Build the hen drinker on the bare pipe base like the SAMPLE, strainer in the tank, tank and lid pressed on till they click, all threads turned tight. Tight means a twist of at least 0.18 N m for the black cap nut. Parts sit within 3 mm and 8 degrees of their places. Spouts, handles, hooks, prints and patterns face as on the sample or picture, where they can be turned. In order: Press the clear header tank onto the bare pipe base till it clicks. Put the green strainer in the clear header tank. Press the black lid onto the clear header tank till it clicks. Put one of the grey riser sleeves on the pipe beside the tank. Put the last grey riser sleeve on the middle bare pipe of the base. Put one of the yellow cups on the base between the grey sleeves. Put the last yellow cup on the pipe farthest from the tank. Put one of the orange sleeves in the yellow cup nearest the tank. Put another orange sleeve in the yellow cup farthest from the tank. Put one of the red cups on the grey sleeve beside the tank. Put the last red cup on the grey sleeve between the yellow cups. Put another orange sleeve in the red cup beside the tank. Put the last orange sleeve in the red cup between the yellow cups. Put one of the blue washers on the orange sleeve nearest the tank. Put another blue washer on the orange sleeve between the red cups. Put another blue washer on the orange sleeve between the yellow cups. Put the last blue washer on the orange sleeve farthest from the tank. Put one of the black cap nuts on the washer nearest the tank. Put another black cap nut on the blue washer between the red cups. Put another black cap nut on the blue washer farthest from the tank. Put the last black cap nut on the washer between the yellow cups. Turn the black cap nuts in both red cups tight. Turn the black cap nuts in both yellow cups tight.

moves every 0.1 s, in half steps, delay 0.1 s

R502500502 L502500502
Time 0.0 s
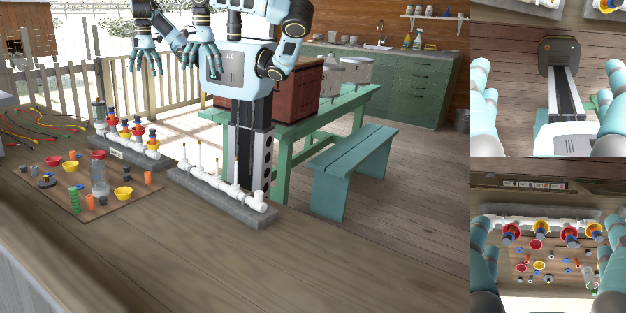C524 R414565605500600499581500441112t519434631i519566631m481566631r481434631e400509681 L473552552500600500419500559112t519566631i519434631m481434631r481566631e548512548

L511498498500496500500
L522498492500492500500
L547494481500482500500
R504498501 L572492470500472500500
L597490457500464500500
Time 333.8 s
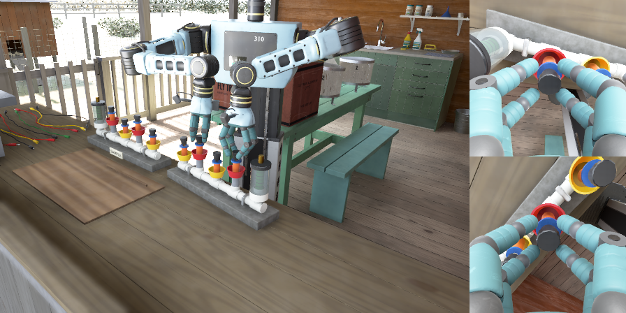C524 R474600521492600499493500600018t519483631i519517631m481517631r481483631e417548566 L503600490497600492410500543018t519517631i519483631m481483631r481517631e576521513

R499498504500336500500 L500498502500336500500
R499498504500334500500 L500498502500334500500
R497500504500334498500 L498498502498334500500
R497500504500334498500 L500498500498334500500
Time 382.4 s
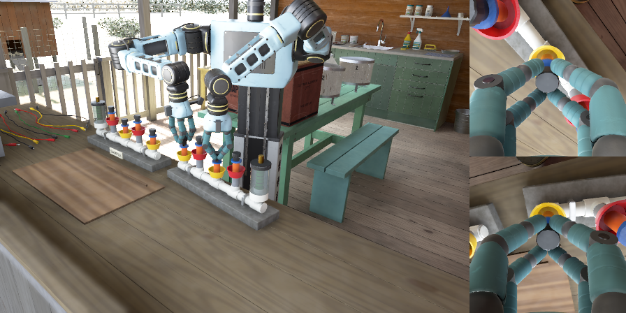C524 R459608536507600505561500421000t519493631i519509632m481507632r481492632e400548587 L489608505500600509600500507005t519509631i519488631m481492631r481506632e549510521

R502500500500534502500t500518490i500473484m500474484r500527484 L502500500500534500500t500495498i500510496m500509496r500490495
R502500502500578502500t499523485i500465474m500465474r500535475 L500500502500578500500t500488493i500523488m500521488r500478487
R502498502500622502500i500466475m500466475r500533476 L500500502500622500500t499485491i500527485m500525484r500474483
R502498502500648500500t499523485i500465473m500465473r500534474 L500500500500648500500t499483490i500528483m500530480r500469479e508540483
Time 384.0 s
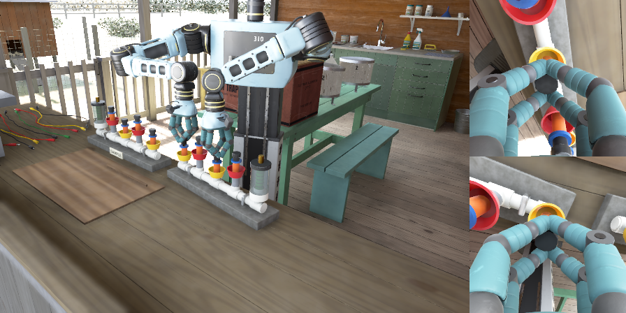C524 R459608536495600494421500562000t519497629i519505631m481504631r481495630e402555587 L488608506503600492405500468000t519503628i519494629m481495631r481504631e557520515

R504500499500666502500 L506500499498664500500
R502500498500666502500 L506500499498664500500
R502498498500666502500 L507500497500664500500
R500500498502664502500 L507498497500664500500e528520492
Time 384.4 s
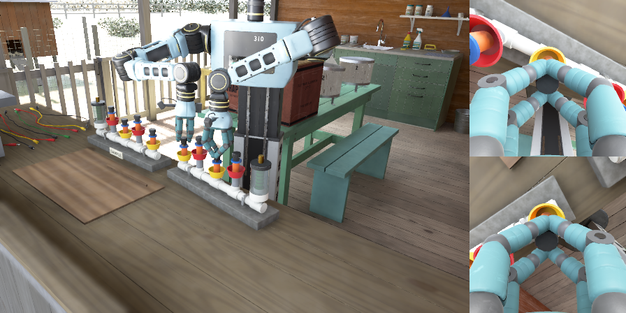C524 R459608536492600499488500599000t519497629i519506631m481504631r481495630e404558585 L488608506496600492411500545000t519503628i519494629m481495631r481504631e560522514

R500500498502664502500e509516494 L505500497500664500500
R500498498502664502500 L505500497500664500500
R500498500500666502500 L502500498500664500500
R498498500500666502500 L504500501500664500500
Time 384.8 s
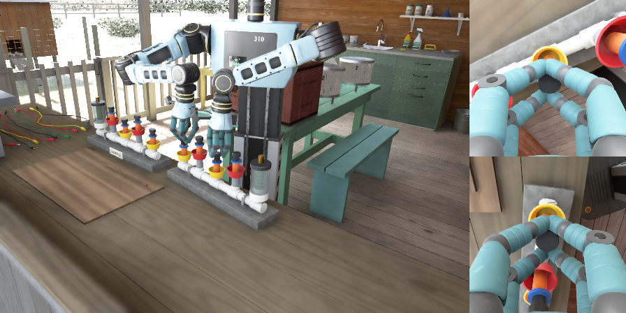C524 R460608536495600507577500563000t519497629i519506631m481504631r481496630e406562584 L489608505492600499490501600000t519503628i519494629m481495631r481504631e565527512

R498500500500666502500 L504500501502664500500
R500500502502664502500 L504500501502666500500e494524499
R500500502502638502500 L504500501502638500500
R500498502502590500500 L504500501500590500500
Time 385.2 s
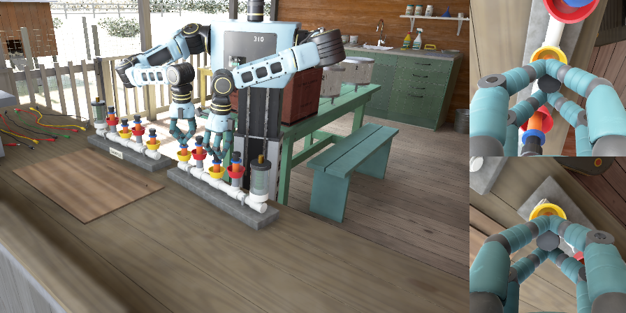C524 R459608536501600508599500489000t519497629i519506631m481505631r481496630e406564586 L488608505494600505563500577000t519503628i519494629m481495631r481504631e564530512

R502498502500546500500 L506500501500544500500
hold
hold
hold
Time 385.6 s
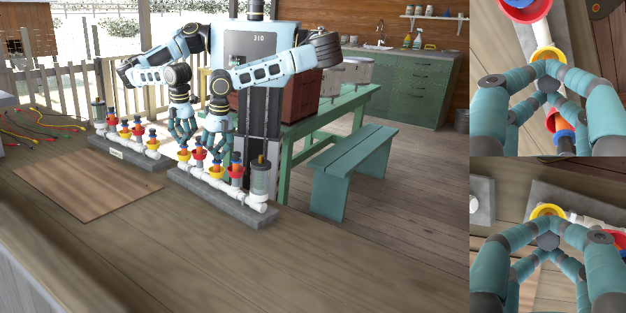C524 R459608536504600507588500452000t519497629i519506631m481505631r481496630e406565588 L488608505496600507588500547000t519503628i519494629m481495631r481504631e563531512

hold
R502498502500496500500t499525483i500461466m500461466r500538467 L506498501500496500500t499478485i500536471m500538467r500461466
R502498502500484500500t499511493i500477484m500478484r500521485 L506498501500486500500t499491494i500520487m500522484r500478484
R502498500500444500500t500493500i500501497m500502497r500497498 L506500501500444500500t499507501i500498499m500498498r500503498
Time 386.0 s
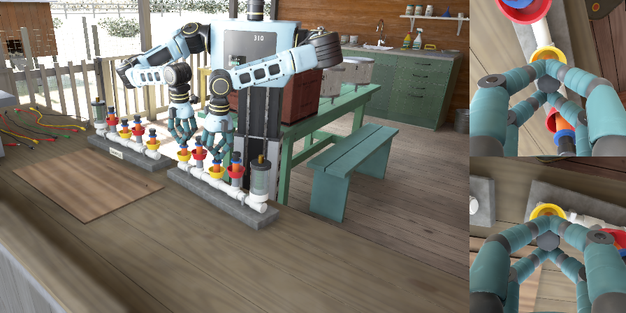C524 R459608536504600507588500452000t519497629i519506631m481505631r481495630e406565588 L488608505496600507588500547000t519503628i519494629m481495631r481504631e563531512

R504498501500398500500t500486502i500511500m500512500r500488501 L506500501502398500500t499513503i500489502m500488501r500513501e510488500
R504498501500362500500 L506500501502362500500m500489501r500512501
R504498501500344498500i500510502m500510502 L506500501502344502500t500509502i500489502
R504500503500338498500i500505501 L504498503500338502500t500503500i500494501
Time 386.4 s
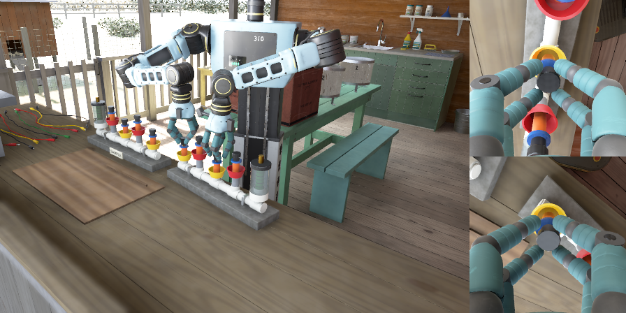C524 R459608536500600508600500503014t519484631i519514631m481514630r481486631e406564586 L489608505493600504553500585013t518515631i519486630m481486631r481514631e565530512

R504500503500336498500i500502500r500498500 L503498505500336500500t500501500i500498500r500502500e493472505
R504498503500336500500m500501500 L501498506500336500500
R503498505500336500500 L501498506500336500500
R501498504500336500500 L501498504500336500500
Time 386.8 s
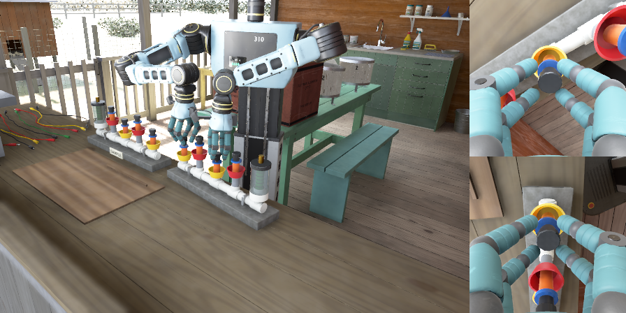C524 R459608536493600504552500586018t519483631i519517631m481517631r481483631e406560584 L489608505493600496457500590018t519517631i519482631m481483631r481517631e564524513

R501498504500336498500 L500498502500336502500e472480508
R502500502500336498500 L502500502500336500500
R502498502500338498500 L500498502500336500500
R501500504500338500500 L500498502500336500500e467484511
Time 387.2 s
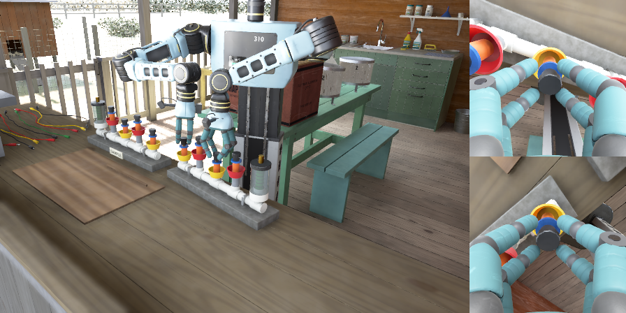C524 R459608536492600498476500597018t519483631i519517631m481517631r481483631e404558585 L489608505497600492406500534018t519517631i519482631m481483631r481517631e561522514

R501498504500336500500 L500500502500336500500
R501498504500336498500 L500500502500336500500
R502498502500336498500 L500498502500336500500
R500498502500336498500 L502498500500336500500
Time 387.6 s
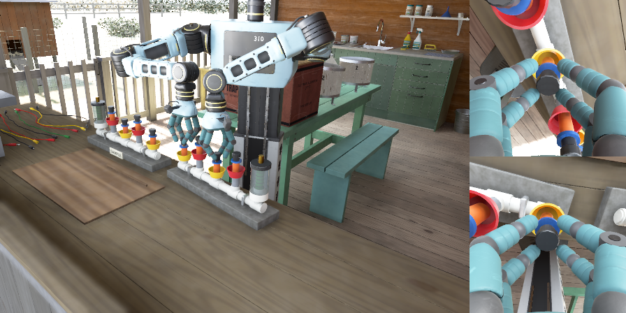C524 R459608536496600493409500542018t519483631i519517631m481517631r481483631e402554588 L489608505504600493415500448018t519517631i519483631m481483631r481517631e556520515

R500500500498336498500 L502498500500336500500e476494509
R500500500498336498500 L502498500500336500500
R500498500498336498500e492480507 L502498500500336500500
R500498500500336498500 L502498500500336500500
